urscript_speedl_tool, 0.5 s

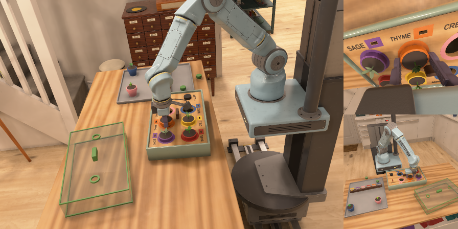R -100 686 929, 0 100 0, 1 0 100, 53. Base. Camera 760, -6 57 82, 99 11 0

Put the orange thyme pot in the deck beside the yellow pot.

speedl(in_tool([-0.001, 0.000, 0.013, 0.00, 0.00, 0.00]), a=5)
rq_move(81)
set_base([0.000, 0.000, 0.000])
